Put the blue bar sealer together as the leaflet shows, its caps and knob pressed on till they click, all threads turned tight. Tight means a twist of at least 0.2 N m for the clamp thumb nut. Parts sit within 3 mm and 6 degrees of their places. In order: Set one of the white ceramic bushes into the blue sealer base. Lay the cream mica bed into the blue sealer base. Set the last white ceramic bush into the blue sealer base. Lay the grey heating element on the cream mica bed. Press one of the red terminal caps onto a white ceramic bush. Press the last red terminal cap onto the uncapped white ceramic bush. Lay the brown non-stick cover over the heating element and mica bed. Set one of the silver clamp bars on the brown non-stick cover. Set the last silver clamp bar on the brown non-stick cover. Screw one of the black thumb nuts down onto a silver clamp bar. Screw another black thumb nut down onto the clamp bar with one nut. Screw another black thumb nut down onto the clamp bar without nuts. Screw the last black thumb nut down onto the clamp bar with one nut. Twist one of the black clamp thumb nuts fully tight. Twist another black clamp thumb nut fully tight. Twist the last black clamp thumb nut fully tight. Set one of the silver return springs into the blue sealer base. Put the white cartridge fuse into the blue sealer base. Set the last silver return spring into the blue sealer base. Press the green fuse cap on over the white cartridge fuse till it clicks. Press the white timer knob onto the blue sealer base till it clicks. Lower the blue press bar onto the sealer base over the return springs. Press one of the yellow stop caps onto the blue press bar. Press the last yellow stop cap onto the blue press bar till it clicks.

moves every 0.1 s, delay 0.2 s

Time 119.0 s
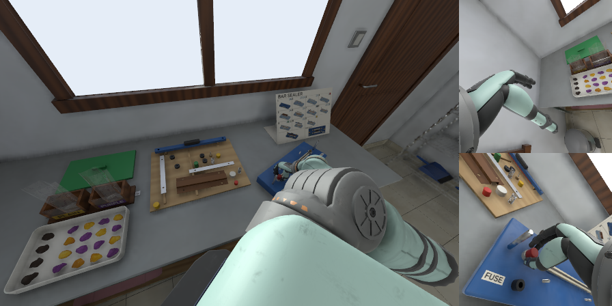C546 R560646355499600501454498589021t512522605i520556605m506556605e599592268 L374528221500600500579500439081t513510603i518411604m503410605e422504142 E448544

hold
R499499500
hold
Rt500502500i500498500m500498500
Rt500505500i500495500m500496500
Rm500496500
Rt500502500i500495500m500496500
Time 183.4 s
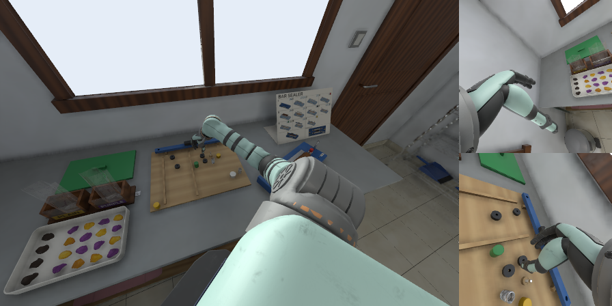C546 R461641390504600498420504560037t513514605i520564605m505564605e536606335 L374528221500600500579500439081t513510603i518411604m503410605e422504141 E448544

R448499501501497502500
R453502502501498502500
R461507502501498502500
R475510501
R491510500
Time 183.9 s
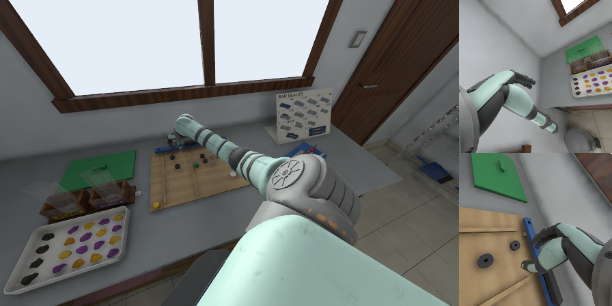C546 R431642392501600499417501555037t513514605i520564605m505564605e510600337 L374528221500600500579500439081t513510603i518411604m503410605e422504141 E448544

R500508500
R502504500501500500500
hold
hold
R501499499
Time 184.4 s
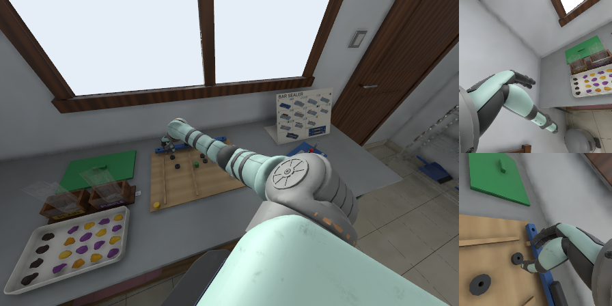C546 R424647392500600500416500554037t513514605i520564605m505564605e502597336 L375528221500600500579500439081t513510603i518411604m503410605e422504141 E448544

hold
hold
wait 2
R502499499
hold
R502498500
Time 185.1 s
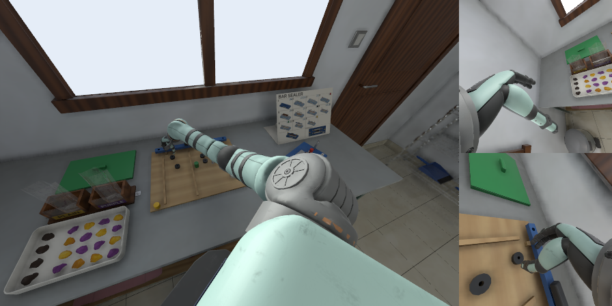C546 R425647392500600500416500554037t513514605i520564605m505564605e502597336 L374528221500600500579500439081t513510603i518411604m503410605e422504141 E448544

hold
hold
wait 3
R501504498
R501511497
R501517498500500501500
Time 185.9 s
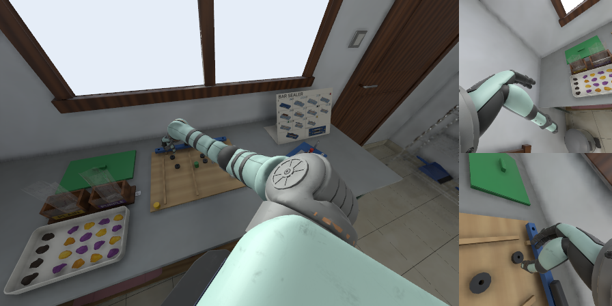C546 R425647392500600500416500554037t513514605i520564605m505564605e503597336 L374528221500600500579500439081t513510603i518411604m503410605e422504141 E448544

R501521499
R501516499
R501509499500500500500
R501503499
hold
